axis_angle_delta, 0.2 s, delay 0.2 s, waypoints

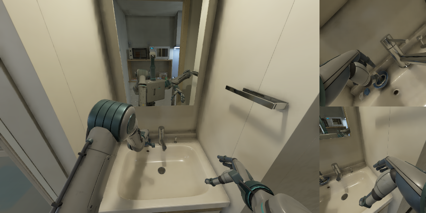R 462 -22 271, 29 64 -72, 95 -30 12, 93, tips 15 -10 122, 21 103 119, 4 105 123, -13 105 119, -28 101 98. L 628 404 109, 40 17 -90, -84 -34 -43, 1, tips 15 -36 123, 22 -74 123, 5 -30 84, -8 -26 81, -16 -28 72. Camera 133 42 651, 81 42 -42, 46 -89 0

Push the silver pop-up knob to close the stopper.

right position: -0.1 0.0 0.0
left position: 3.6 -4.9 7.0; rotation: 0.39 -0.80 0.45 6.3; gripper: 0.0; thumb: -0.1 -0.6 -0.2; index: 0.0 -0.1 0.0; middle: 0.0 0.2 0.0; ring: 0.0 0.1 -0.3; little: 0.1 -0.1 0.1
